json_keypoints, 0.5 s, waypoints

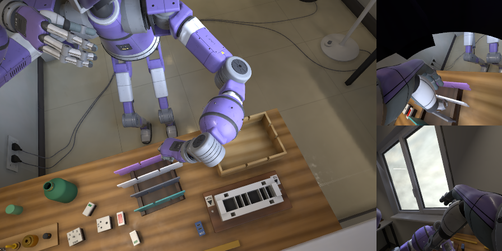R 383 36 548, 1 85 -53, 89 23 39, 96, tips 15 -12 123, 21 106 124, 4 106 125, -13 107 122. L 519 160 138, 7 -11 -99, 56 83 -5, 32, tips 15 -24 124, 24 -70 125, 6 -70 125, -10 -40 66. Base. Camera 777 210 896, -44 1 -90, 12 99 -4
{"right": {"points": [381.5, -66.4, 611.3, 331.1, 22.5, 525.7, 434.7, 48.9, 570.8], "thumb": [15.0, -12.0, 123.1], "index": [21.1, 105.7, 124.2], "middle": [4.0, 106.3, 125.3], "ring": [-12.5, 106.7, 121.6]}, "left": {"points": [509.7, 172.8, 257.3, 533.0, 181.3, 137.1, 504.1, 138.5, 139.6], "thumb": [15.1, -23.6, 124.3], "index": [23.8, -70.4, 125.1], "middle": [6.5, -70.2, 125.4], "ring": [-10.3, -40.1, 66.0]}, "base": [0.0, 0.0, 0.000]}

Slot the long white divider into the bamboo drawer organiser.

{"right": {"points": [381.6, -66.6, 611.4, 331.2, 22.3, 525.7, 434.7, 48.7, 570.9], "thumb": [14.9, -12.0, 123.1]}, "left": {"points": [516.3, 151.1, 254.7, 557.2, 112.2, 145.8, 511.5, 89.0, 149.0], "thumb": [15.1, -24.5, 123.4], "index": [23.8, -70.1, 125.4], "middle": [6.5, -70.1, 125.4]}}
